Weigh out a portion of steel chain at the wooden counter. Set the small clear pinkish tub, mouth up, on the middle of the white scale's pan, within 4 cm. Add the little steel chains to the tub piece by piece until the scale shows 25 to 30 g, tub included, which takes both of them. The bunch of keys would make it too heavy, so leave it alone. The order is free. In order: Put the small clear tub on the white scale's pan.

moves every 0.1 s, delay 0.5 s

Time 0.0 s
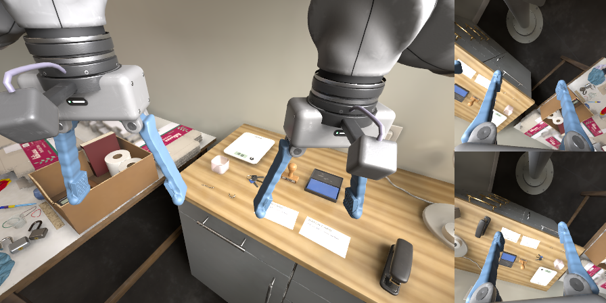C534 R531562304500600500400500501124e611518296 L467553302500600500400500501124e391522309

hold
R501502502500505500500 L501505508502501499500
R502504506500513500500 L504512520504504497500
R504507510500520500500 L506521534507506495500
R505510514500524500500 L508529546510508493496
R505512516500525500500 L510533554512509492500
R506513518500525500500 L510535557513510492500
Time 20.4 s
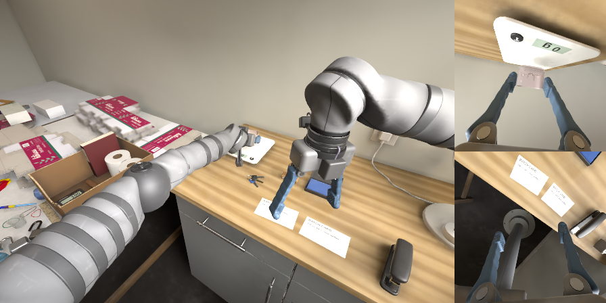C534 R543589327500600500598500519124e620540298 L527616450533547582407500538061e460572328

hold
L500501500
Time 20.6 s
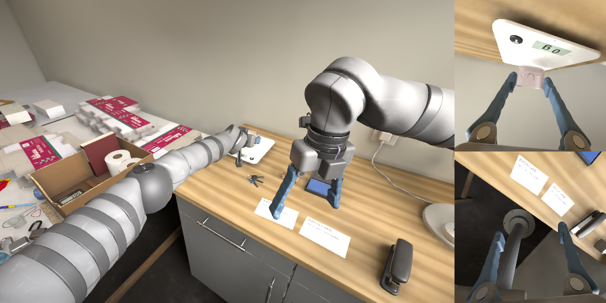C534 R543589327500600500598500519124e620540298 L527618450533547582407500538061e462573327

hold
hold
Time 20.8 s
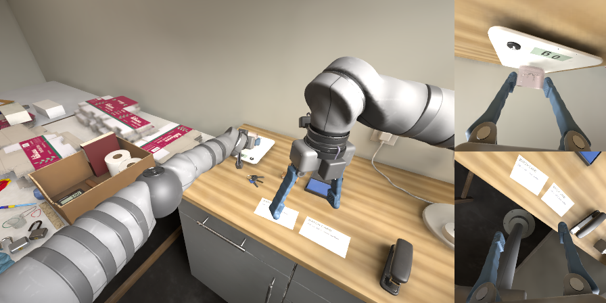C534 R543589327500600500598500519124e620540298 L528621451534547581408500538061e468574325

hold
hold
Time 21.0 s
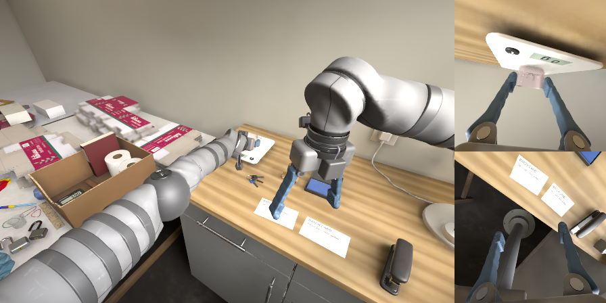C534 R543589327500600500598500519124e620540298 L527622451533547582407500538061e471575324

hold
L503488499502501499510e479492508
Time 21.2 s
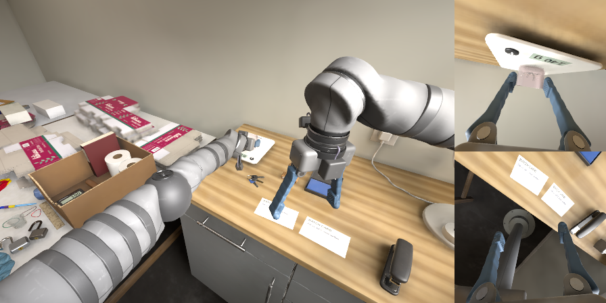C534 R543589327500600500598500519124e620540298 L528622451533547582407500537070e471575324

L499490494501501500500e462484514
L494492490500500500500e454480516
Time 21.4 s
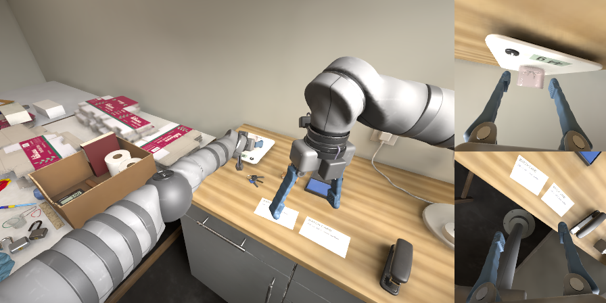C534 R543589327500600500598500519124e620540298 L527622451533547582407500537090e472575324

L491498486e458481513
L492494486498500500512
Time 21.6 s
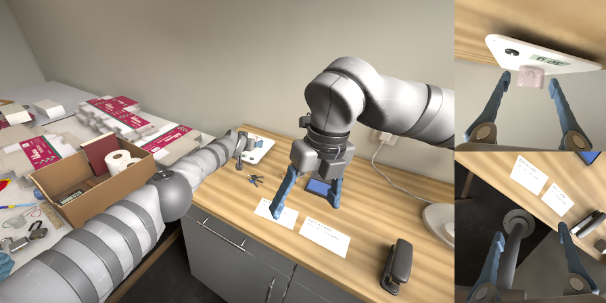C534 R543589327500600500598500519124e620540298 L528622451533547582407500537090e472575324

L491485479
L487475469
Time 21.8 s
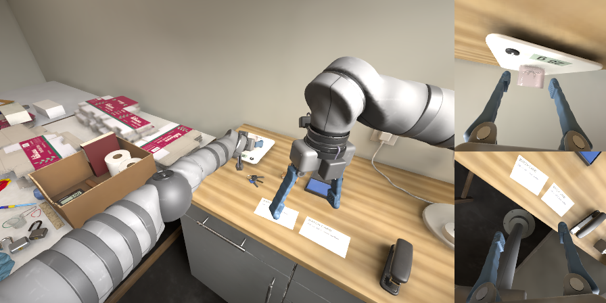C534 R543589327500600500598500519124e620540298 L528621451533547582407500537090e470574324

L483467458500500500512
L480464451
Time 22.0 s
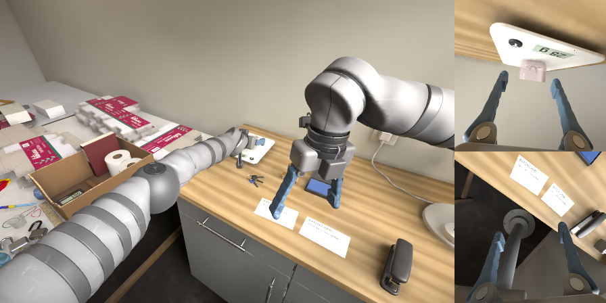C534 R543589327500600500598500519124e620540298 L528619450533546582407499538100e463571327

L480465450
L482470455
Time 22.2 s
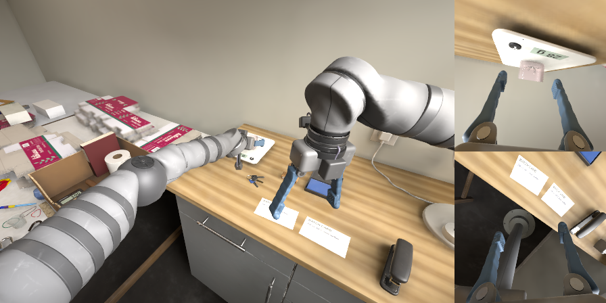C534 R543589327500600500598500519124e620540298 L526618448533547582407500537112e457568329

L487478466
L493487480
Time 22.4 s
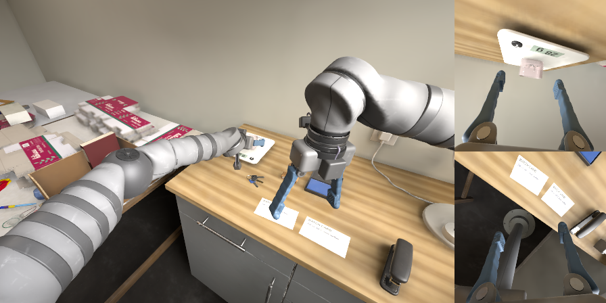C534 R543589327500600500598500519124e620540298 L525615444533547582407500538112e449564330

hold
hold
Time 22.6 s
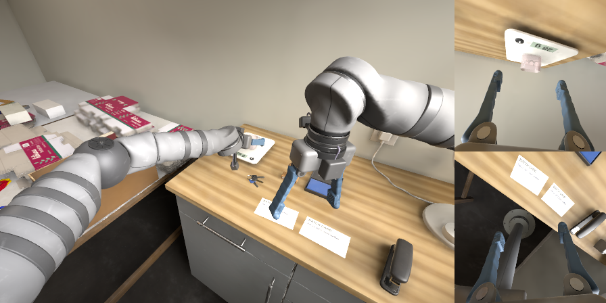C534 R543589327500600500598500519124e620540298 L521609437533547582407500537124e438558331

hold
hold
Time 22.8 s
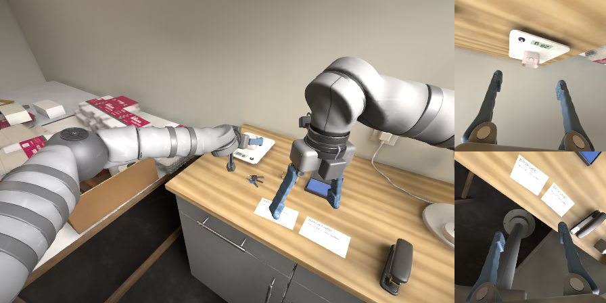C534 R543589327500600500598500519124e620540298 L518604429533547582407500537124e429553330

hold
hold
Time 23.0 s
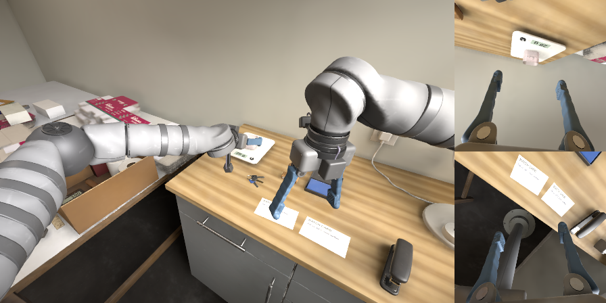C534 R543589327500600500598500519124e620540298 L516601424533547582407500537124e425551330

hold
hold
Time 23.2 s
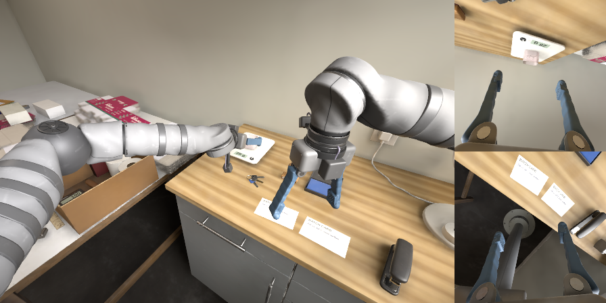C534 R543589327500600500598500519124e620540298 L516601424533547582407500537124e425550330

hold
hold
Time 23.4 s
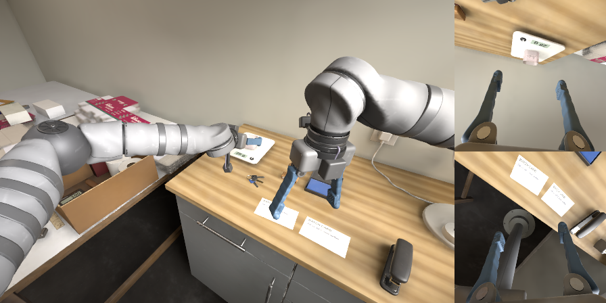C534 R543589327500600500598500519124e620540298 L516601424533547582407500537124e425550330

hold
hold
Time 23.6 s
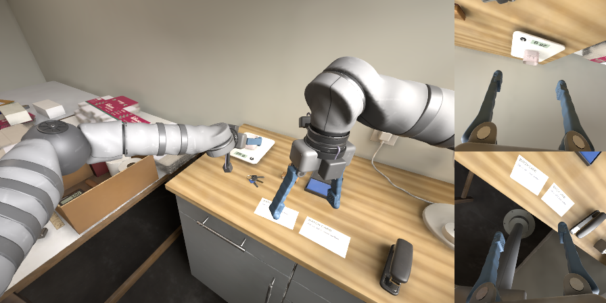C534 R543589327500600500598500519124e620540298 L516601424533547582407500537124e425550330

hold
hold
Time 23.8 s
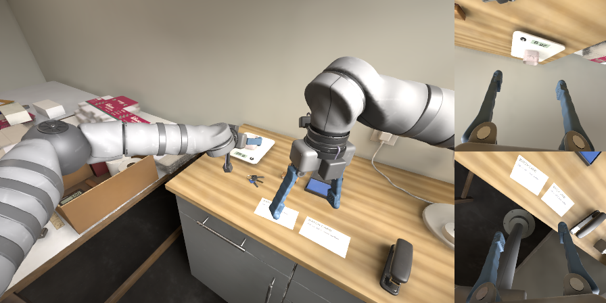C534 R543589327500600500598500519124e620540298 L516601424533547582407500538124e425550330

hold
hold
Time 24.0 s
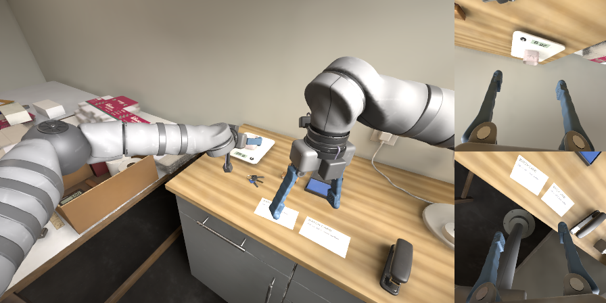C534 R543589327500600500598500519124e620540298 L516601424533547582407500538124e425550330

hold
hold
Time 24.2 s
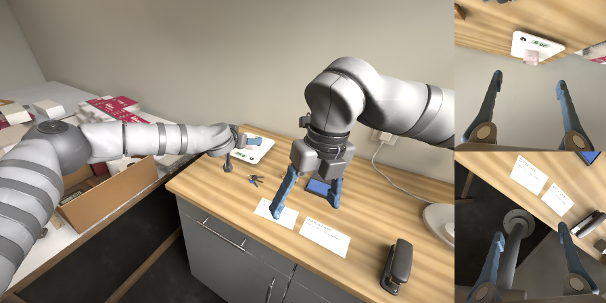C534 R543589327500600500598500519124e620540298 L516601424533547582407500538124e425550330

hold
hold
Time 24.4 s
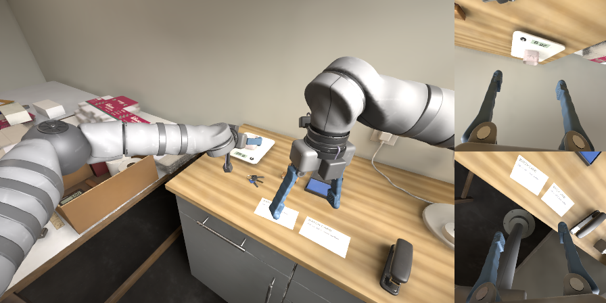C534 R543589327500600500598500519124e620540298 L516601424533547582407500538124e425550330

done
